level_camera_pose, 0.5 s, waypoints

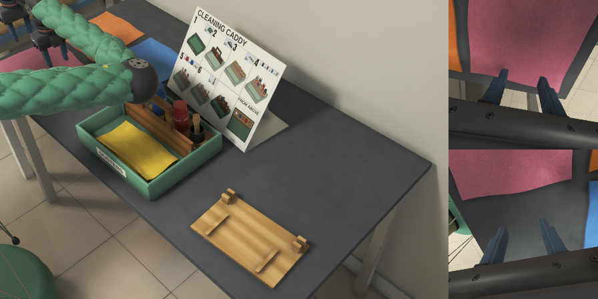R -570 1016 1387, 1 100 -1, 70 0 71, 50. L -731 1015 1541, 0 100 0, -70 0 -71, 48. Base. Camera 1929, 0 72 69, 100 0 0
R358754597501600499570500571050 L317754635500600500430500429048 B500500500

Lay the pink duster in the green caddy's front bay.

R349769607501600500570500571050 L308769646500600500430500429048
